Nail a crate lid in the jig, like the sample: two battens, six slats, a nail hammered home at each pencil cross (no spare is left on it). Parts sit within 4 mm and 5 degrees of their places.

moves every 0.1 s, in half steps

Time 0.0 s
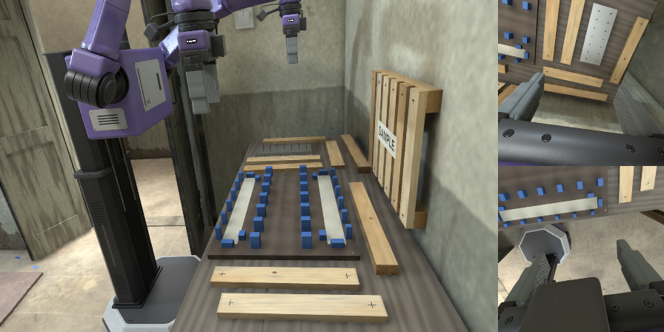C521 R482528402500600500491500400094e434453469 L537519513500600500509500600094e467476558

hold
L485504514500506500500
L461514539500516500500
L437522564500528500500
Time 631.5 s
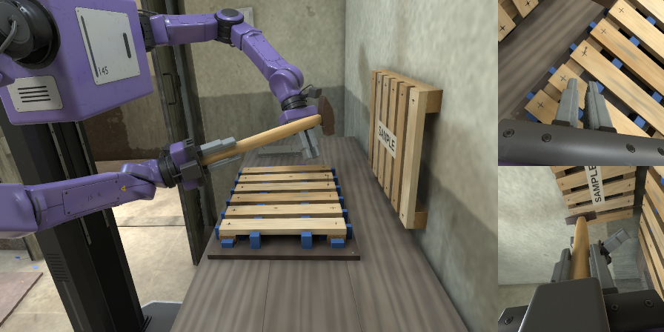C521 R493552414596482522517598509025e404536330 L538575443521584450408500462013e489487534

hold
hold
R500494500503500492500
hold
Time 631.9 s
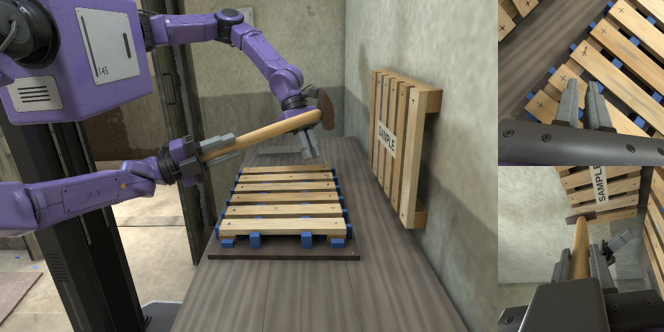C521 R493551414596481522517598510025e404535330 L538575443521584450408500462013e489487534

hold
hold
hold
R460524495498494503500 L496502548498496499500
R422550490495488511500 L492506594498492499500
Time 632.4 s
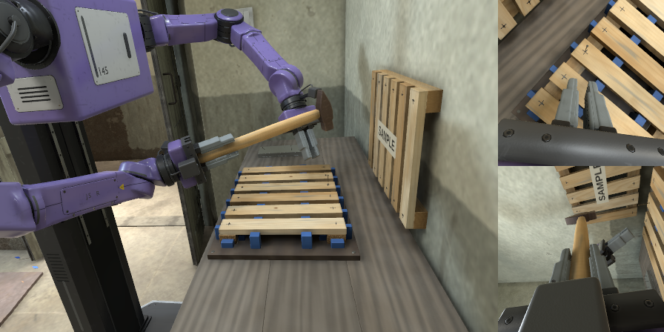C521 R490553413595482524516598510025e404535330 L538575446521584450408500461013e489487534

R385572487492482519500 L487508636498488499500
R377578489493482522500 L482508650498486499500
R394594488495484518500 L482508655498486499500
R420604489495488514500 L486510652498486499500
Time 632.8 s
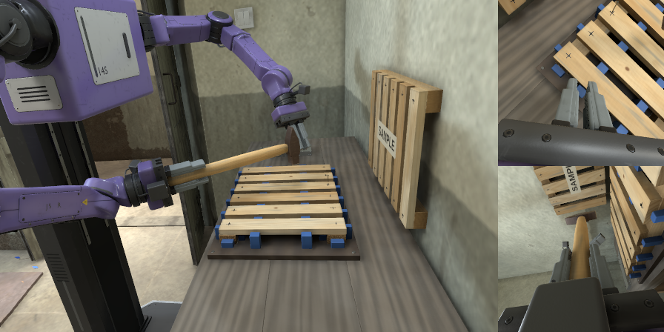C521 R473566411594496534502600506025e398527324 L536576469526583451411501454013e479487551

R452588492 L487510651498486499500
R476556496 L486512652497486501500
R491526499 L485512654497486501500
R496508502500500500510 L483510653498486499500
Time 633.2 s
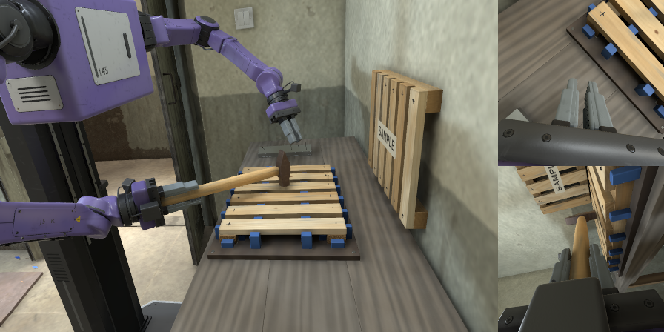C521 R468576410593499536499600504029e397528325 L534578493530582452415500448013e465488565

R499502502500500500505 L485510654498486499500
L485514650498486499500
R507500505491498496500 L488536635498488499500
R512500508480496491500 L491556613498490499500
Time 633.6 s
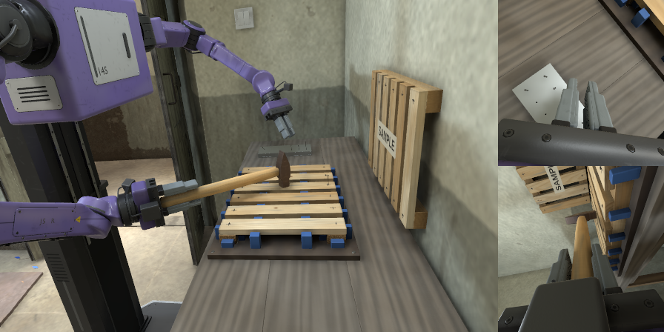C521 R469576411593500536500600502030e397529325 L532581516534581453419500442013e451490573

R515498513470496487500 L494554576500492500500
R518500512469496486500e504508505
R513500509478498490500
R507500505
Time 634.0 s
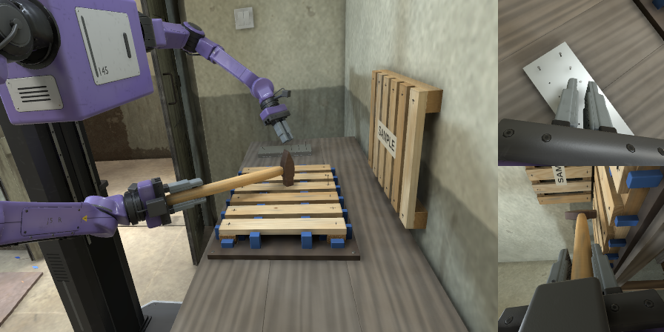C521 R471576413593499538506599487030e398530325 L531587523535581454421500439013e449492573

R502500501494500498500
hold
hold
R502500501500500500470 L500500500
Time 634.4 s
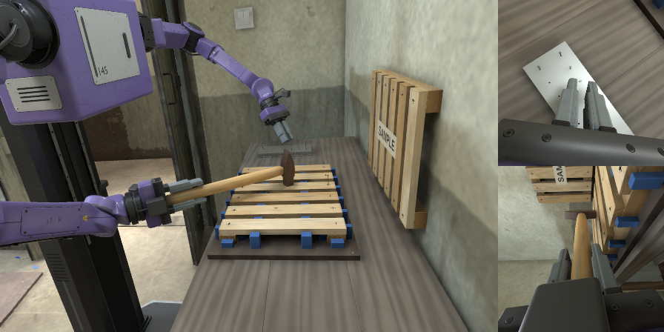C521 R471576413593499538507599485030e398530326 L531587523535582454421500439013e449492573

hold
hold
hold
hold
hold
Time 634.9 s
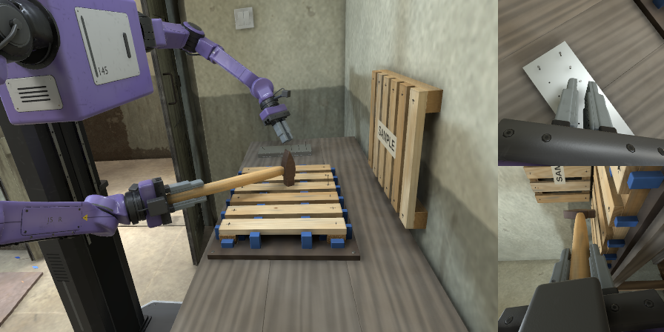C521 R471576413592500538506599485025e398530325 L531587523535582454421500439013e449491573

R501490498
R501462498
R498432499
R498432499
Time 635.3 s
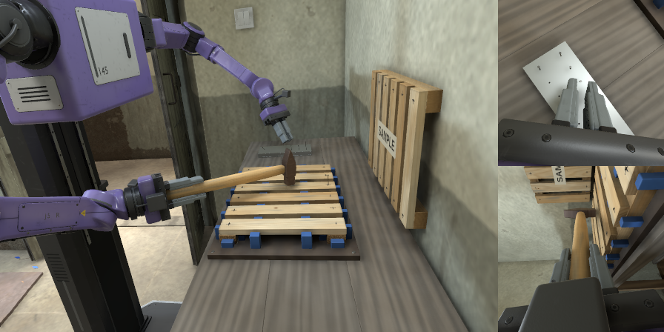C521 R471572413593503538504599485025e397527324 L531587523535582454421500439013e449492573

R499450502
hold
hold
hold
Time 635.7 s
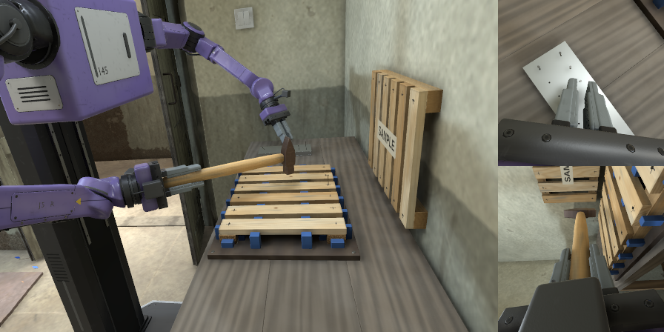C521 R471566413593502538504599485025e397525322 L531587523535582454421500439013e449492573

hold
hold
R530460501508506484500
R561422503515514471500
R587388504520518460500
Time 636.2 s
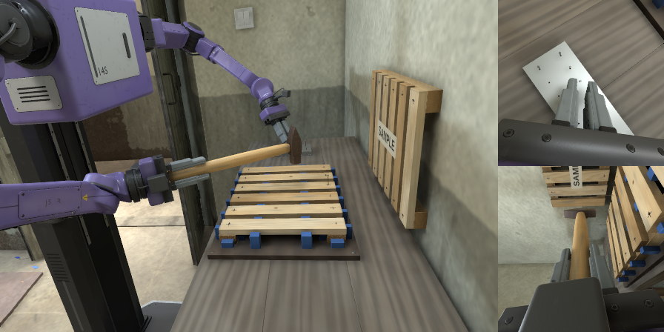C521 R476560413594494534510599488025e398526323 L531587523535582454421500439013e449491573

R590384503522520457500
R565412503516514465500
R542472502507508486500e513528521
R546626510491502535500e512538532
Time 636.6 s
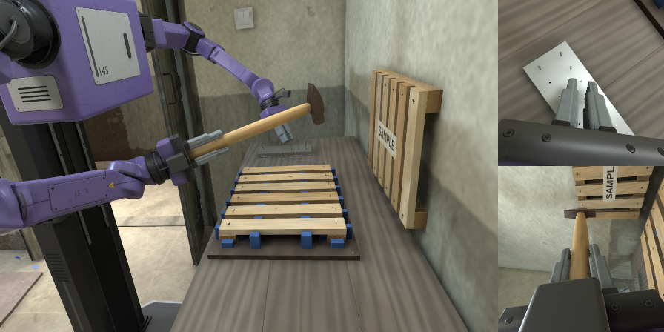C521 R487549414594479526523597494025e403532327 L531587523535582454421500439013e449491573

R556738514482500570500e522552546
R524614507493500532500e507526522
R477404494509500465500e490484486
R452322489516500445500
